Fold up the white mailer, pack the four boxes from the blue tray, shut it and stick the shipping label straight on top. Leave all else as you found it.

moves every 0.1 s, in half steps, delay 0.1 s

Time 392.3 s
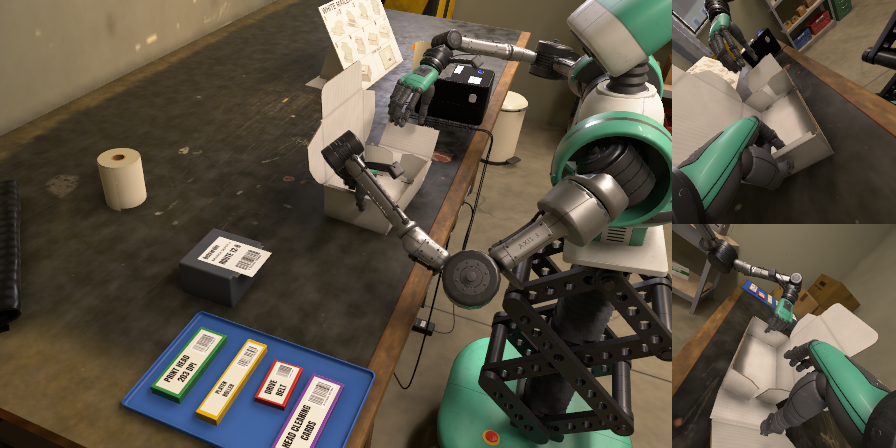C535 R556650573483596478441472424096t515489623i521602625m504599625r487599623l471592608e653625629 L525671512502600507462507408000t517461622i516443624m506455562r489457556l478458551e565654432

Rl501509495
Rl501506497
Rl500505497
hold
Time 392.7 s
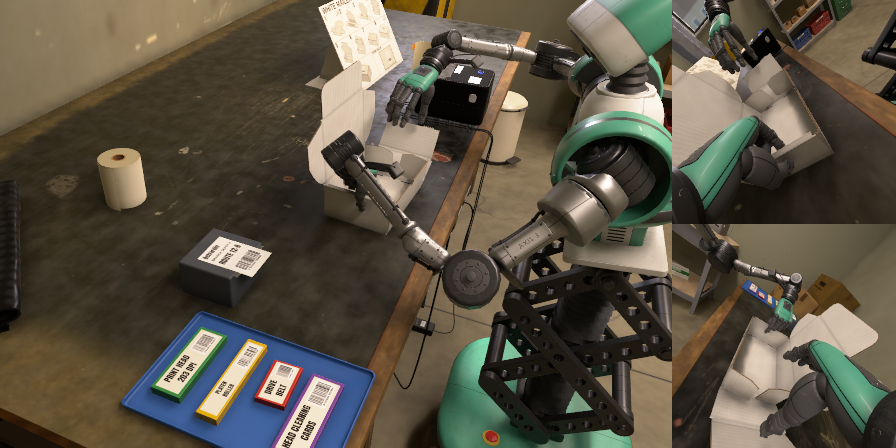C535 R556650573483596478441472424096t515488623i521601626m504606626r487606622l473600604e653625629 L525671512502600507462507408000t516461623i516443624m506455562r489457556l478458551e565654432

hold
hold
hold
hold
hold
hold
hold
hold
hold
hold
hold
hold
hold
hold
Rl499502499
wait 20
R516502533497500503500t500509502i500499500m500496500r500497500l500497502
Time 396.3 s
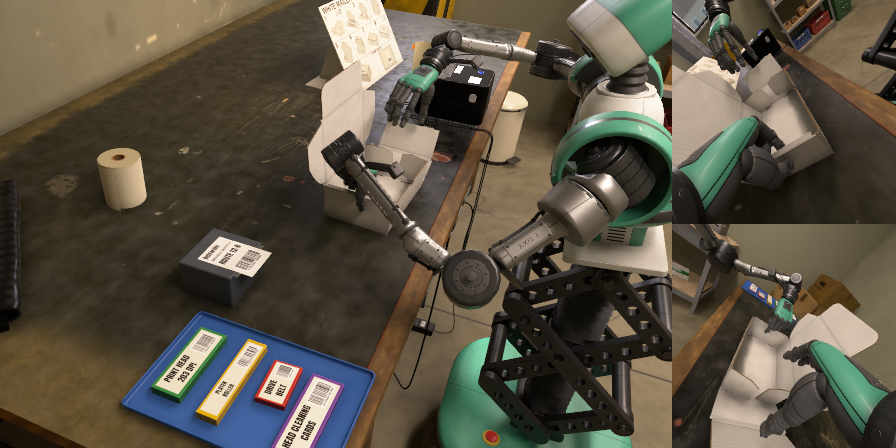C535 R556650573483596478441472424096t515488623i521602626m504606626r487606622l472604602e653625629 L525671512502600507462507408000t516461623i516443624m506455562r489457556l478458551e565654432

R531502565493502505500t500515502i500493500m500491500r500491500l500493504e560486508
R539502580492504506500t500516501i500492500m500489500r500489500l500491504
R537504579492504506500t500511500i500494499m500489500r500489500l501491504
R537514573492506506500t500509500i500493499m500489500r500489500l501492503
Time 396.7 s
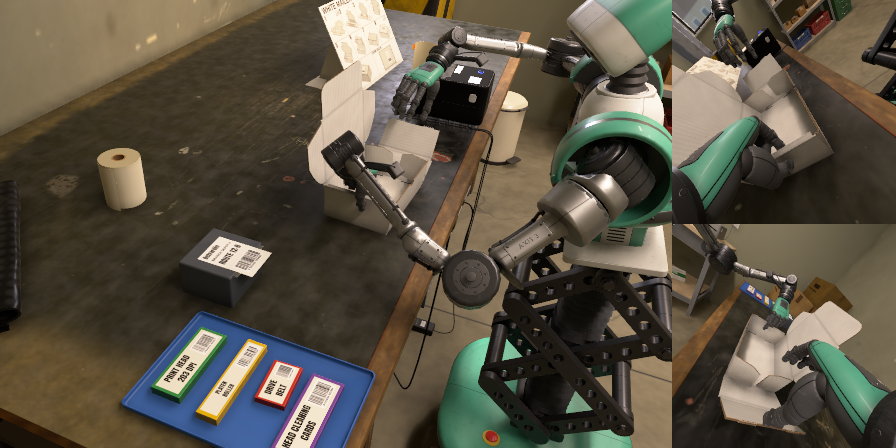C535 R560650582480595475441468426084t515499625i521596627m504600626r487600622l472599605e663623630 L525671512503600507462507408000t516461623i516443624m506455562r489457556l478458551e565654432

R537524567491506508500t500511500i500491500m500488500r500489500l500490502
R539532564491506508500t500513500i500489500m500488500r500489500l500487501
R539536559491506508500t500510500i500489500m500488500r500488500l500487500
R530542545492506506500t500509500i500489500m500488500r500488500l500489500
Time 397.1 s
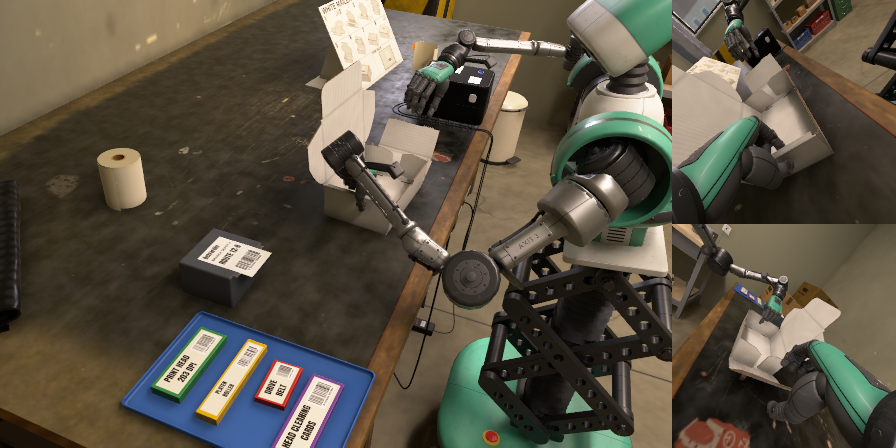C535 R568653597474592470440460430058t515513625i521586626m504585626r487586622l473586609e677619629 L525671512503600507462507408000t516461623i516443624m506455562r489457556l478458551e565654432

R516546527493506505500t500502500m500494500r500495500l500495500
R501548501495504503500t500503500i500494500m500494500r500494500l500496500
R489546479t500502499i500497499m500498499
R481526461t501509498i500495499m500496499l500499500
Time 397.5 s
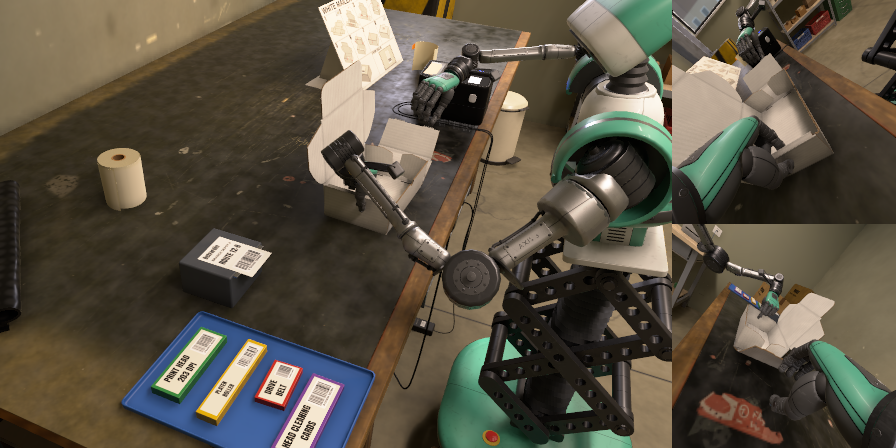C535 R573662605468588466440453436037t515521625i521573626m504573626r487574622l472574609e682618628 L525671512502600507462507408000t516461623i516443624m506455562r489457556l478458551e565654432

R474502451t500502500i500498500m500499500
R467474438t500505499i500497500m500498500
R462454426500498500500t500497501i500501501m500500501
R457452416500496500500i500501500e455514506
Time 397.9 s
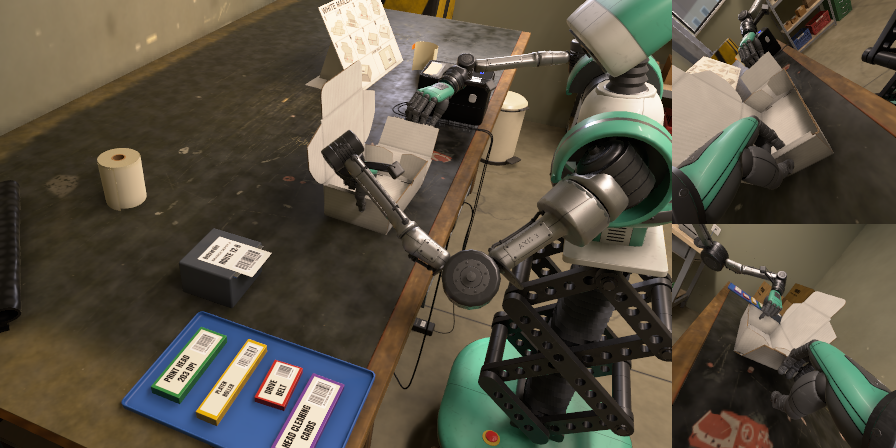C535 R568665594468588465440453436027t515527624i521569625m504569625r487570622l472573609e677621629 L525671512502600507462507408000t516461623i516443624m506455562r489457556l478458551e565654432

R454466411500496500500m500501500
R452490412500496500500t500498500
R455512418500494500500m499501500
R462528431500490500500m499502500
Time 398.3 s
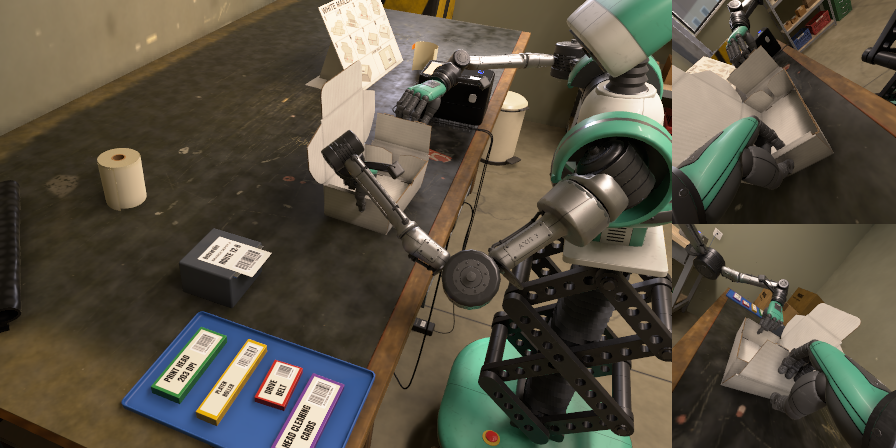C535 R560657578469588465441453434030t515525625i521569625m504569625r487570622l472573609e666626629 L525671512502600507462507408000t516461623i516443624m506455562r489457556l478458551e565654432

R467538447500486500500m500501500
R474548466503484500500i500501500
R480552480504482498500i500503501m500499500
R485548487512484492500i500504501m500499500e458508490
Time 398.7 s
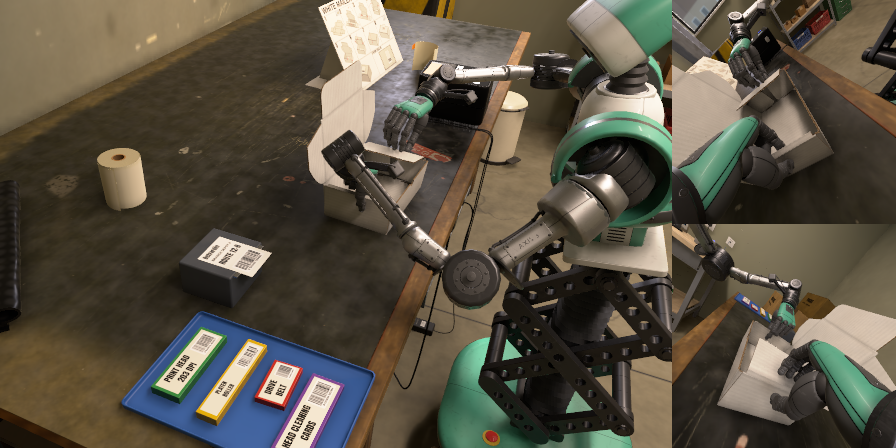C535 R552665564473589462448453428030t515524624i521567625m504571625r487570622l472573609e653633627 L525671512502600507462507408000t516461623i516443624m506455562r489457556l478458551e565654432

R490542494523488486500i500501500
R493534496532492483500
R497536495533492481500i500499500m500498500
R497532495534494480500m500498500r500499499
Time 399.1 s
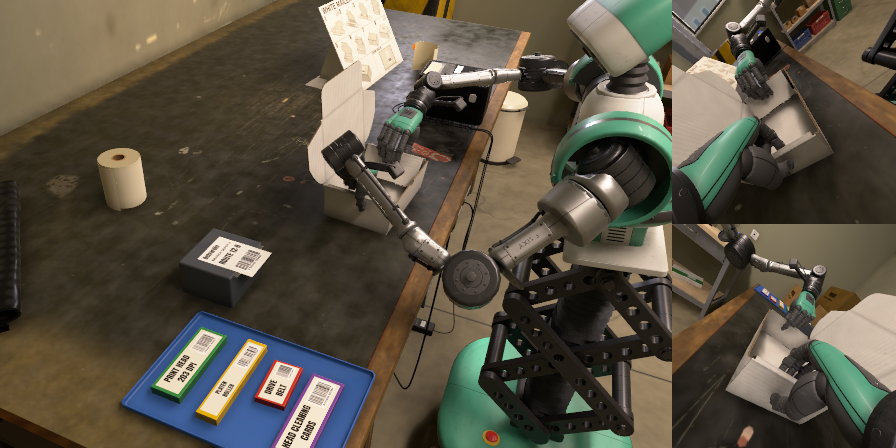C535 R550672562482594470452465419033t515524624i521571625m504571625r487571622l472573609e644633625 L525671512502600507462507408000t516461623i516443624m506455562r489457556l478458551e565654432

R497528495533496481500i500499500m500498500
R497516497521498489500m500498500
hold
hold
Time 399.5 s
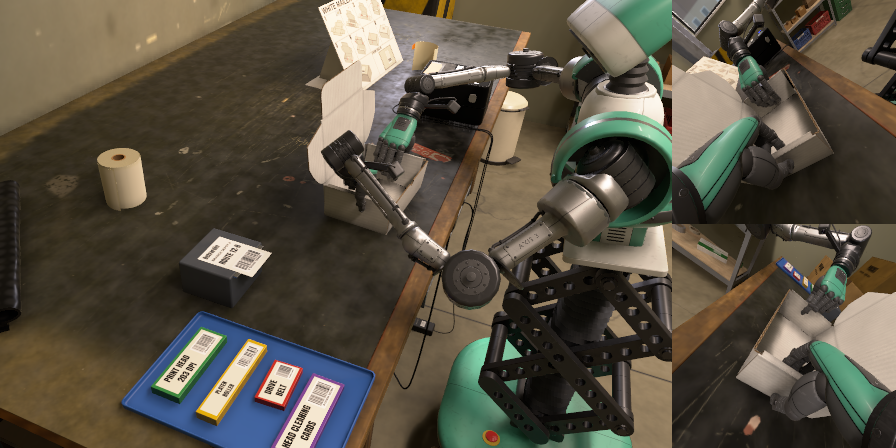C535 R549679562496600493453492412032t515524624i521570625m504570625r487570621l472573609e635630623 L525671512503600507462507408000t516461623i516443624m506455562r489457556l478458551e565654432

hold
R501498501501500499500t500505500i500495500r500496500l500495500
R503498500503500497500m500499500
R503498503i500499500r500496500l500495500
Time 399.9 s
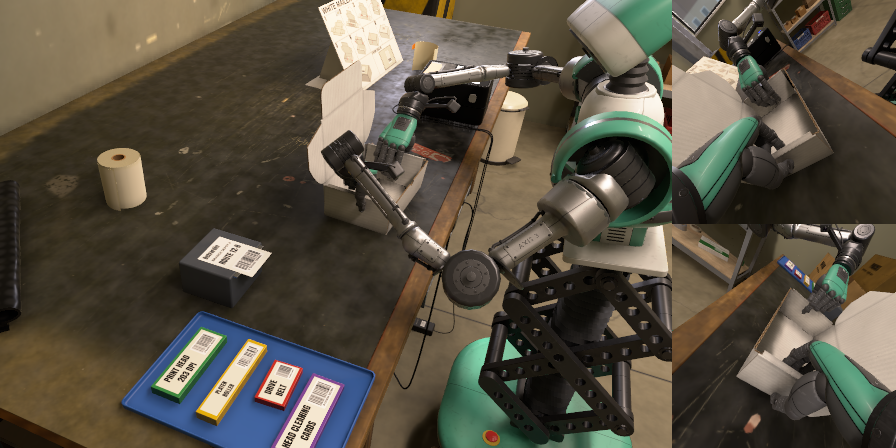C535 R550679562497600495453494412029t515526624i521569626m504570626r487569621l472570609e635630623 L525671512503600507462507408000t516461623i516443624m506455562r489457556l478458551e565654432

Rt500504499i500497499m500498499r501500500l500496500
R503500505t501515495i500491497m500495498r500498500 Lt504478490i505524488
R503500505t502525491i499485496m500492498r500496499
R503500505t503527489i499484495m500492497r500496499
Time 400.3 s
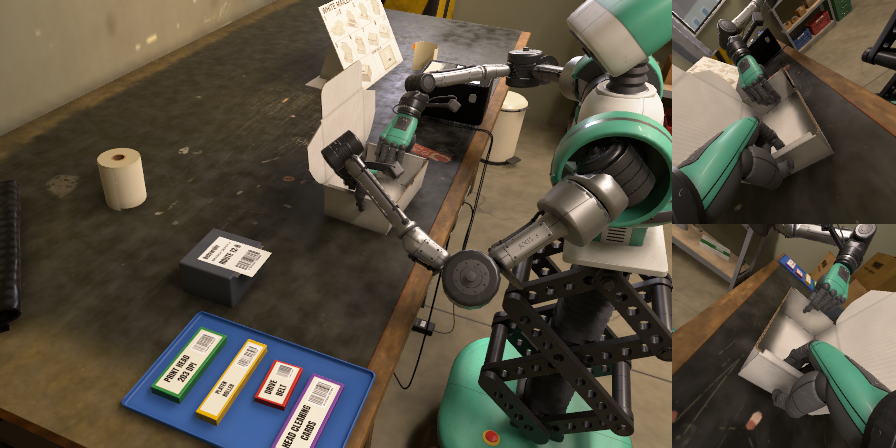C535 R550679563498600495453495412018t515532623i521565625m504567624r487567621l472565609e635630623 L525671512503600507462507408000t516461623i516443624m506455562r489457556l478458551e565654432

R502498504t503523491i500487496m500494498r500497499l500499500
R500498500m500496499r500498500l500497500
R500500500i500489497m501496500
Rt502518493i499488496r500498500l500497500
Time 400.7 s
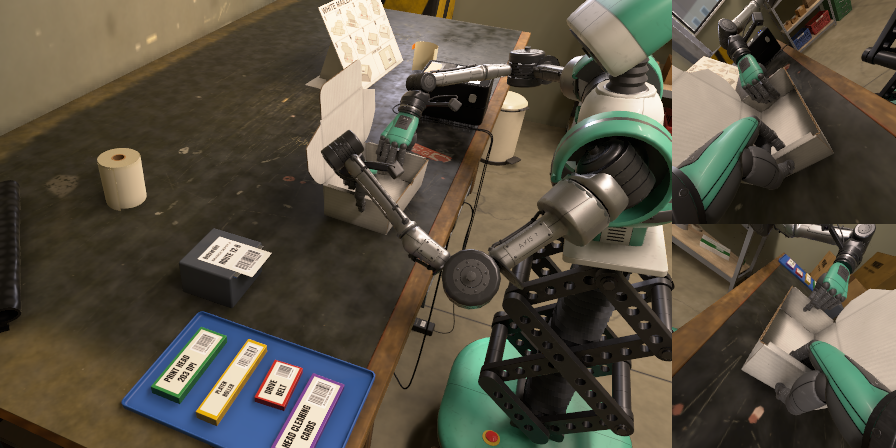C535 R551679564498600495453495412005t516540621i521559623m504561623r487563621l472563609e636630623 L525671512502600507462507408000t517462623i516444623m506455562r489457556l478458551e565654432

R500502500t502519492i499487495m500495498l500497500
Ri499486495m500494498r500498500l501498500
R500502503t502520492m500493498l501498499
Rr500498500l501497499
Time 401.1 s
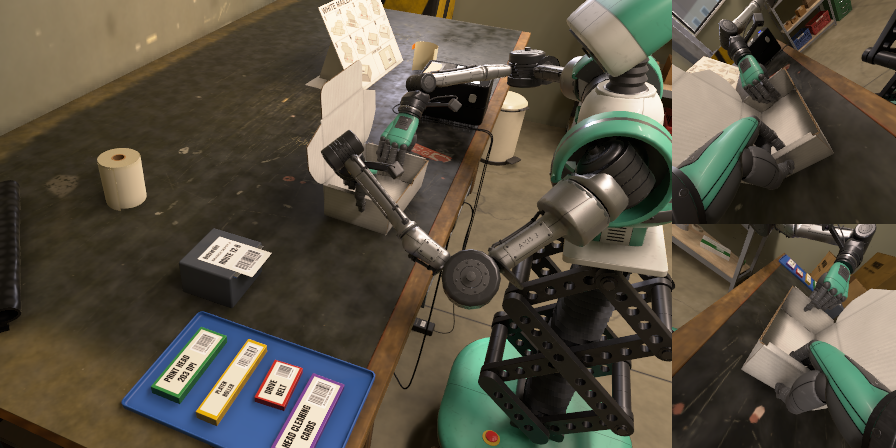C535 R551679564498600495453494412004t516540621i521559624m504560623r487562621l472562610e636630623 L525671512502600507462507408000t517462623i516444623m506455562r489457556l478458551e565654432

Ri499485494m500493497r500498499l501498499
Rt502521491i499484494m500492497r501497499
hold
L499506499501500499500
R500500503m501491496l500499500 L497508497511498494500
R502502504 L494508495522498487500
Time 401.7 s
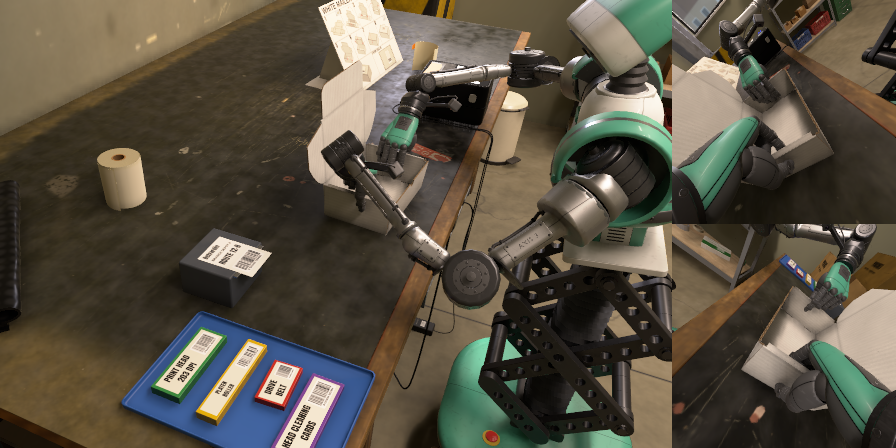C535 R551680564498600495453494412004t516540622i521558625m504560624r488561621l473561609e636630623 L525671512503600507462508408000t516462623i516444624m506455562r489457556l478458551e565654432

R502504507 L493510493527500481500
R502506507 L491514495524502479500
R501510508503502500500 L493516496514504475500
R501512508504502498500 L493518499503506473500t503480492
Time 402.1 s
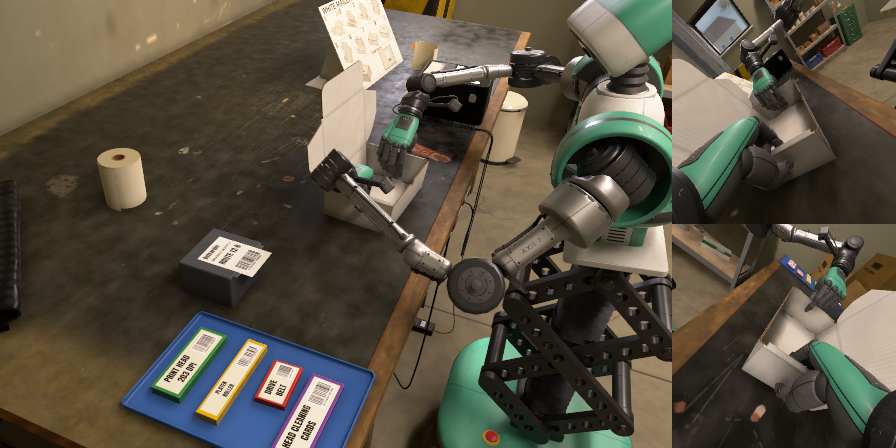C535 R552680564497600495453494412004t516540622i521559625m504560624r488561621l472562609e637630624 L525671512515596524463528411000t516460622i516442624m506455562r489457556l478458551e568657432

R501514508505500497500 L492518503490508475500
R501516508505500497500 L493520505480508477500t503482493i505527486
R501518508505502497500 L495520506473506482500
R501520508505502494500t502519492m500490495 L493522507468504488500t503478490i505525488
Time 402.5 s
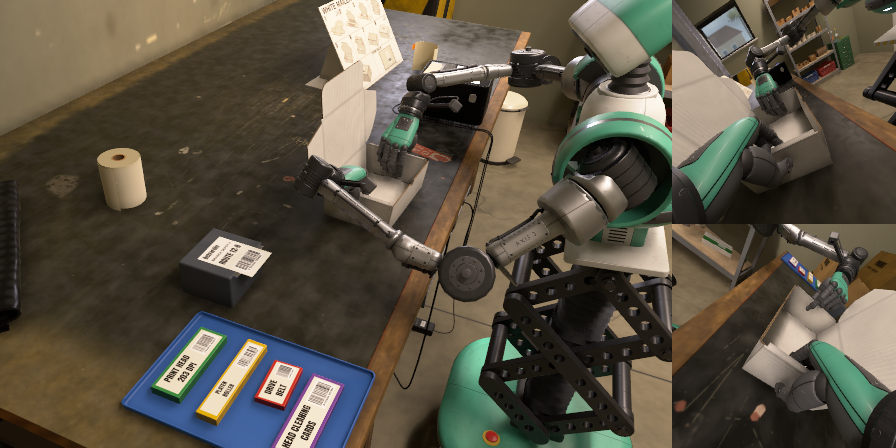C535 R552680564498600497453497412003t516541622i521559625m504560624r488561621l472561609e636630623 L524671511532593520463531412000t516459622i516441625m506455562r489457556l478458551e564655438

R501522508505500494500 L496524507464502492500
R501522508505500494500 L498526506464500495500
R499522507 L498526506466498496500
R498524506 L498528506467498498500
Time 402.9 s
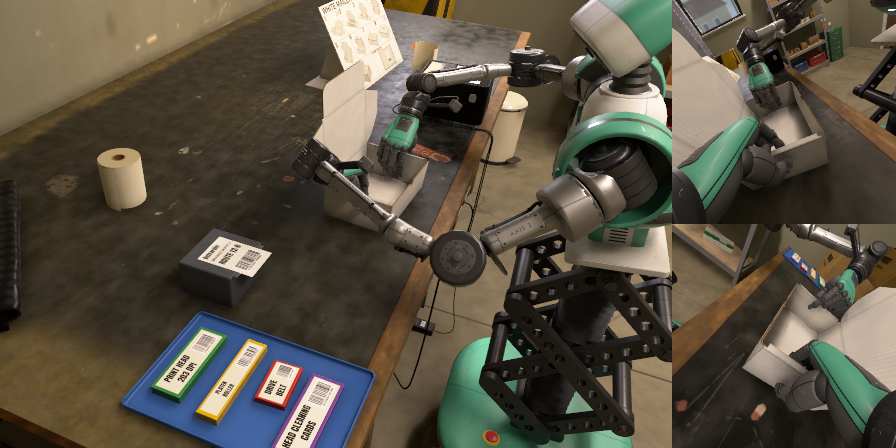C535 R552680564499600500453499412003t515540622i521559625m504559624r488561621l472561609e635629623 L524671512532595505462517409000t515459622i516440625m506455562r489458554l478458551e560650442

R497522503500500497500 L498526506467500498500
R497522503499500499500t503523489i499485495m501494499l500499500 L498526506469500499500t504475488i506528486l500501500
L498526506477500496500
R497522503 L496526504485500492500
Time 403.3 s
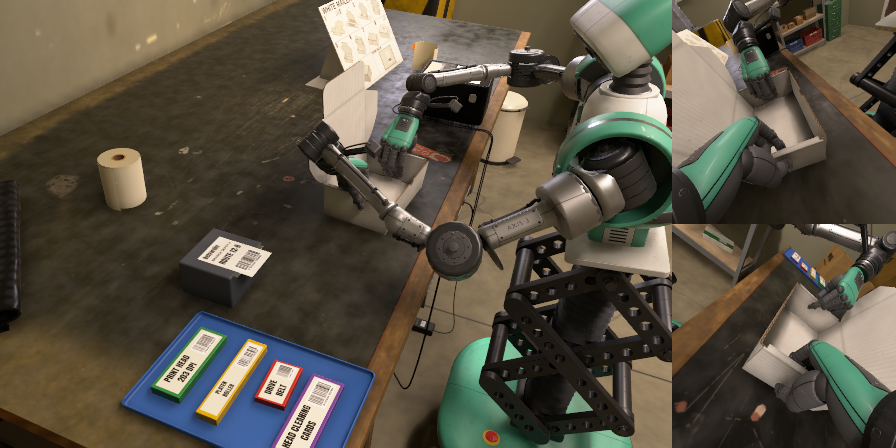C535 R552680564499600500453499412003t515540623i521558625m504559624r488560621l473561609e635629623 L524671512525596488463498407000t514459623i516441625m506455562r489458551l478458551e558648443

hold
hold
R499514504494502500500t502518492i500489496m500495498r500499500 L496520499505502494500e502502491
R500506503492504503500t501506498i500496499m500498500 L496512496521504500500
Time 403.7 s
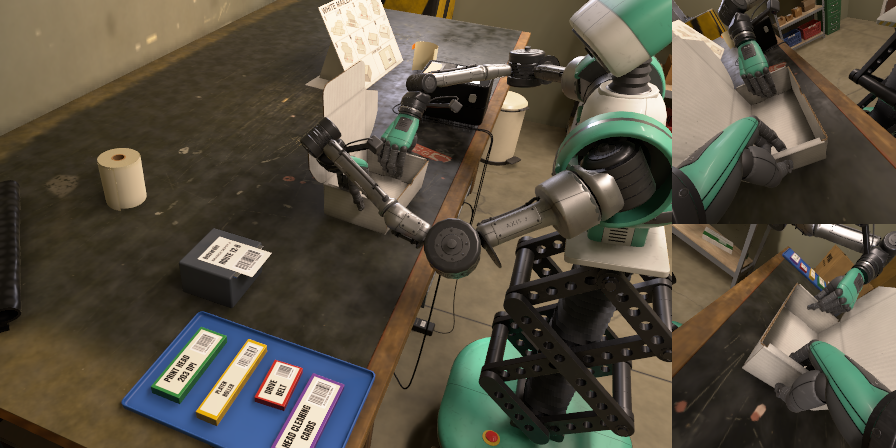C535 R552680564499600500453499412003t516540622i520558625m505559624r488560621l472561609e635629623 L524671512524596484463494407000t515461623i516443624m506455562r489457554l477459551e558648444

R500504503493504502500t500499500i499500500m500501500r500501500l500501500 L497510495524502503500
R500502503t500499500i500501500l500501500 L497510495520500502500
Rt500499500i500502500m500502500r500502500l500502500 L498508496517500502500
R500500503t500498500i500502500m500502500r500502500l500502500 L498508496520498502500
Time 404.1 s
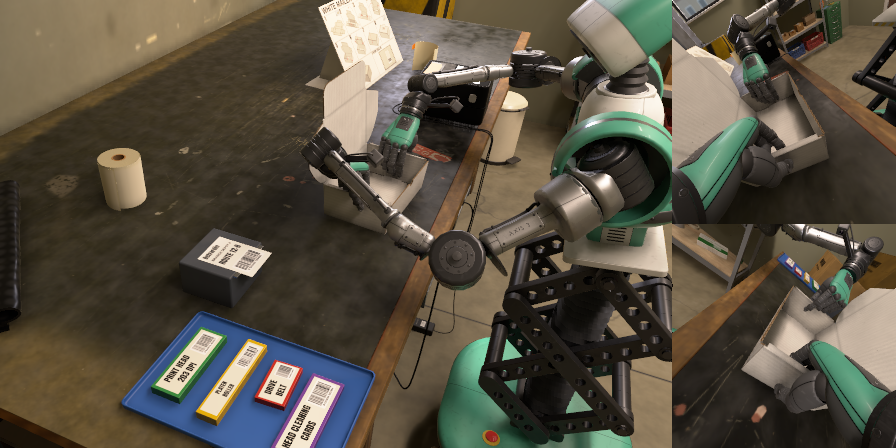C535 R552680564497600495451494413007t515538623i520560626m505561625r488562621l472562609e637630624 L524671512522598500461508408000t515460623i516442624m506455562r489457556l477459551e560650439

R500498503t500493501i500506500m500506500r500506500l500504500 L498510496527498500500t503476489i505527487l501499500
R500496503t500488501i500510499m500510500r500509500l500509500 L498510493531498498500
R500492503t500489501 L497512495526500489500
R500484503i500504500m500503500r500503500 L497516497517502481500t502478490i505530485
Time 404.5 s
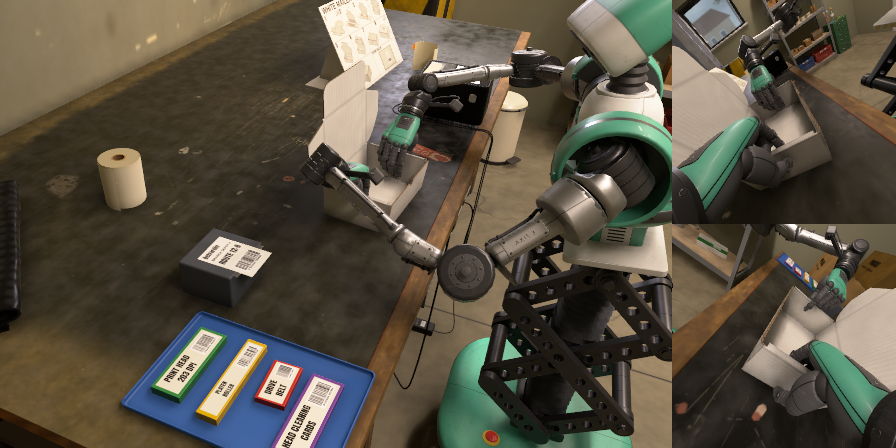C535 R552679565497600495451494413020t515532623i520566625m505567625r488568621l473567609e638630624 L524671512521596518461525411000t516458622i516440625m506455562r489457556l478458551e564654434

R500456503t500496500e499476504 L496518502504506477500
R501426501 L497518503492508479500
R505416507 L498516506483508483500
R506428511 L498518506479506484500t502480491i505530485
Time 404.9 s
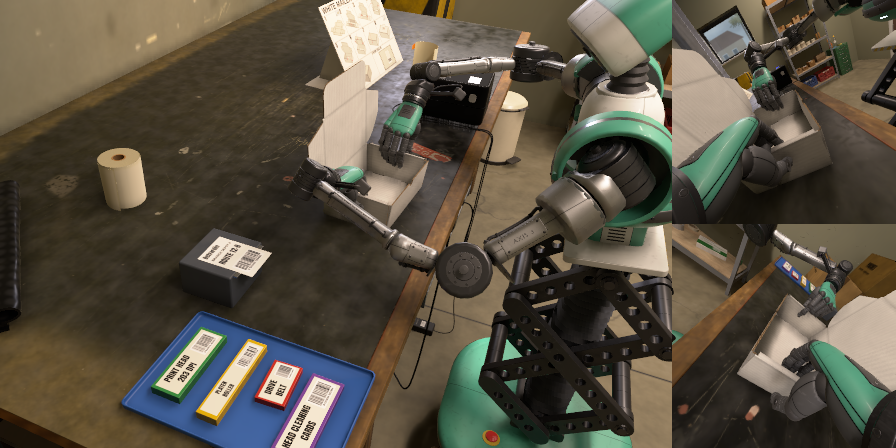C535 R552670565497600495451494413031t515524624i520570625m505570625r488571621l473572609e638626625 L524672511535591521463534414000t516457622i516439625m506455562r489457556l478458551e563654439

R508468515 L498520506475506483500
R508506518t500500501 L496522504474504485500t504477489
R502516515 L498522506477502490500
L500522503486500495500
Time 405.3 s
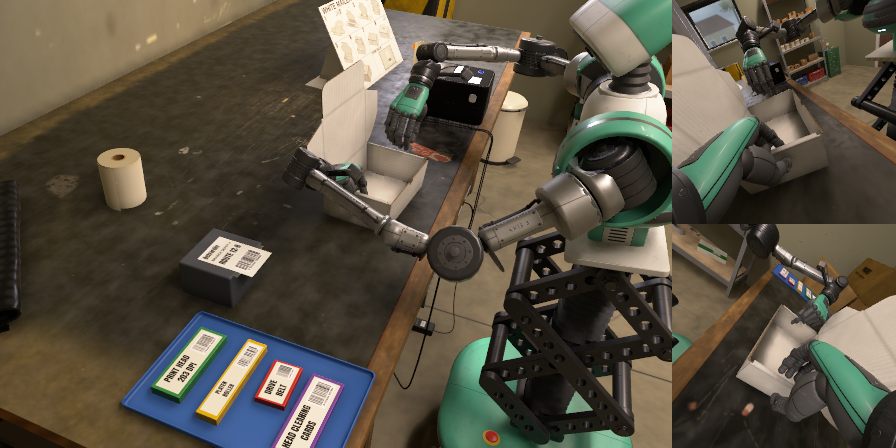C535 R555661568497600495451494413031t515524624i520570625m505570625r488571621l473572609e640623626 L524670512541591509461526412000t514458622i516440625m506455562r489458554l478458551e559650444

hold
L499524501491502492500
R496502502 L500522503
hold
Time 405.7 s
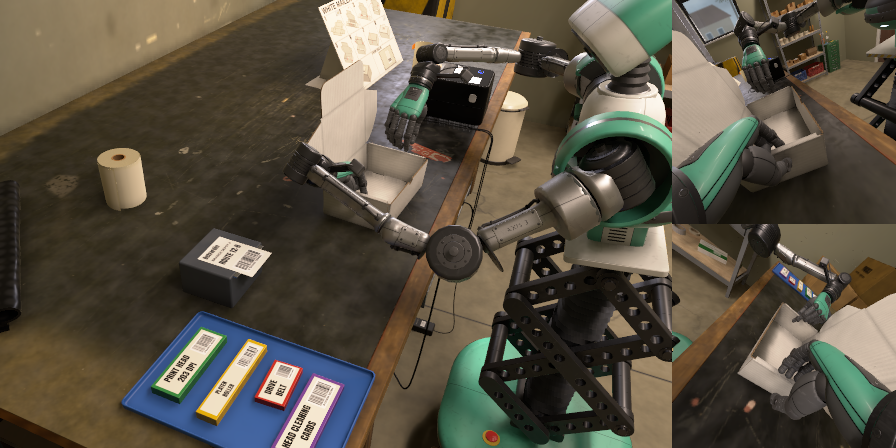C535 R555662568497600495451494413031t515524625i520570625m505570625r488571621l473572609e641623626 L524670512538592507461523411000t514458622i516440625m506455562r489458553l478458551e559649443

hold
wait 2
R495504503
R493504505
hold
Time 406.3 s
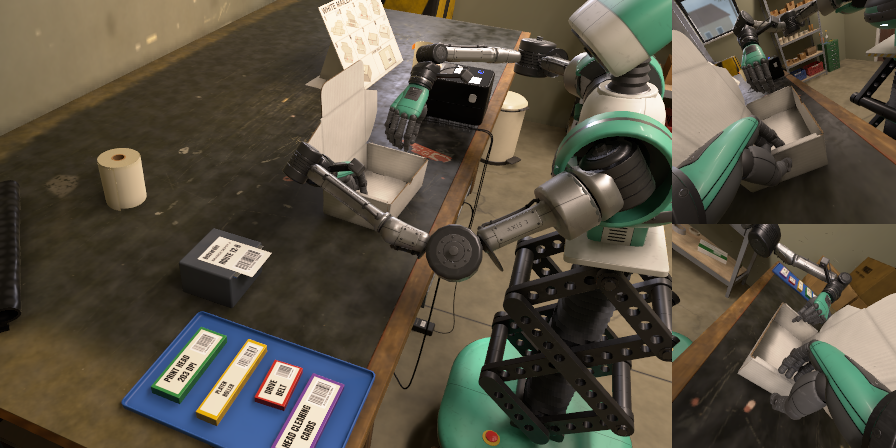C535 R555662568497600495451494413031t515524625i520570625m505570625r488571621l473572609e641623626 L524670512538592507461522411000t514458622i516440625m506455562r489458553l478458551e559649443

hold
hold
R494508500 L497520503491502492500t504479490i505527487
R492514501500502500500 L496518502488502495500t503483492i504523490
R493518502 L497516503489500501500t503486494i504521492
